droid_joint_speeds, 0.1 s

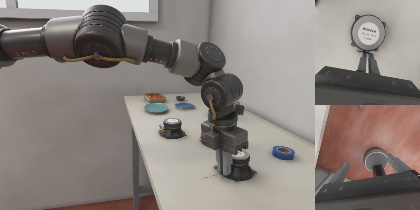R joints 135 -17 -129 74 -46 54 -172, 523 68 1065, 0 0 -100, 0 -100 0, 110. L joints 101 21 133 41 51 40 79, 643 598 872, 7 14 -99, 91 -42 0, 8. Torso joints 668. Camera 790 45 1192, -52 81 -27, 84 54 1

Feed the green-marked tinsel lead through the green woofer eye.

[0.00, 0.00, 0.00, -0.01, 0.00, 0.00, 0.00, 0.00, 0.03, -0.13, -0.14, 0.19, -0.01, -0.13, -0.01, 0.92, 0.000]
